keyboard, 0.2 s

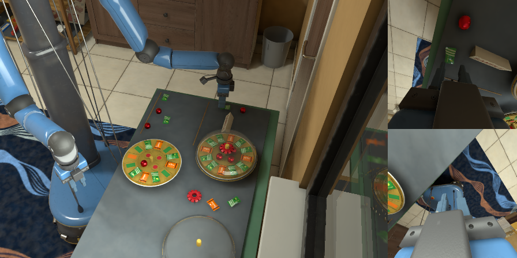R -393 1090 723, 0 100 0, -75 0 -66, 23. L 130 1157 1204, -1 100 -1, -7 -1 -100, 34. Base. Camera 1211, 0 74 67, 100 0 0

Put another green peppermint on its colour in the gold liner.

L> d8 f4 w6 q2
